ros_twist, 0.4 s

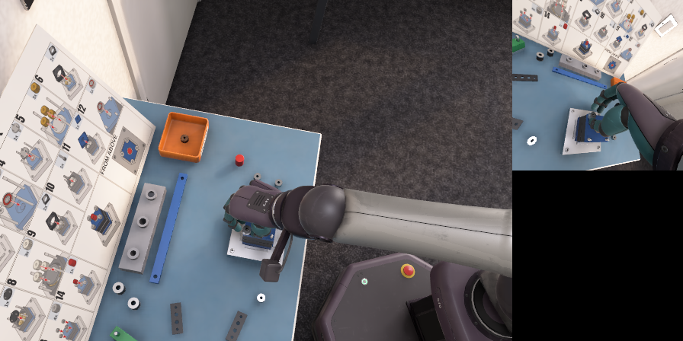R 492 -232 119, -2 1 -100, 70 -71 -2, 16, tips 15 31 124, 23 62 125, 6 63 125, -10 40 66, -21 39 60. Base. Camera 584 14 925, -15 -40 -91, -97 24 6

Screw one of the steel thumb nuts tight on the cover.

twist: {linear: {x: -0.001, y: -0.002, z: 0.000}, angular: {x: -0.01, y: 0.01, z: 1.12}}
gripper: {position: 0.016}
thumb: {thumb_x: 0.000, thumb_y: 0.000, thumb_z: 0.000}
index: {index_x: 0.000, index_y: 0.000, index_z: 0.000}
middle: {middle_x: 0.000, middle_y: 0.000, middle_z: 0.000}
ring: {ring_x: 0.000, ring_y: 0.000, ring_z: 0.000}
little: {little_x: 0.000, little_y: 0.000, little_z: 0.000}
cmd_vel: {linear: {x: 0.000, y: 0.000}, angular: {z: 0.000}}
